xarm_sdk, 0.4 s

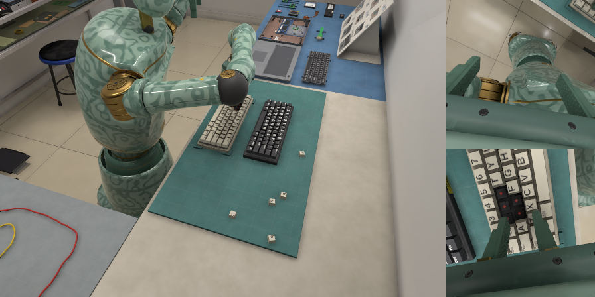R 456 -20 51, -7 -25 -97, -97 25 1, 33. L 301 176 292, 0 0 -100, 0 -100 0, 110. Base. Camera 479 -936 697, -5 71 -70, 100 7 0
right.set_servo_cartesian([456.2, -20.4, 51.5, 179.6, -14.8, -104.6])
right.set_gripper_position(255)
left.set_servo_cartesian([300.8, 176.3, 292.2, 179.9, 0.1, 0.1])
left.set_gripper_position(850)
base.move(0.0, 0.0, 0.0)

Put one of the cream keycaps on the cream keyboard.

right.set_servo_cartesian([456.3, -21.2, 57.7, 179.7, -14.8, -104.6])
right.set_gripper_position(55)
left.set_servo_cartesian([300.7, 176.1, 292.2, 179.9, 0.1, 0.1])
base.move(0.0, -0.1, 0.0)
